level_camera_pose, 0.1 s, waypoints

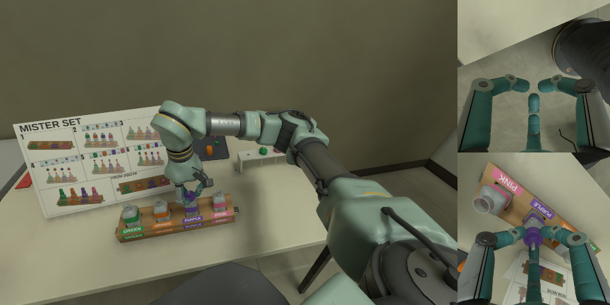R -112 457 360, 1 100 0, -95 0 -32, 25, tips 0 -21 146, 18 9 146, -18 11 146. L -438 368 84, 0 100 0, 94 0 35, 15, tips 0 16 132, 14 -8 132, -14 -8 132. Base. Camera 574, 0 64 77, 100 0 0
R472614340501600500405500468025t500500500i500500500m500500500 L390592271500600500594500535015t500500500i500500500m500500500 B500500500

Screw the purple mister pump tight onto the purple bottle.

R472614340501600500400501502011t500507497i488496496m511493494 L391592271500600500594500535015
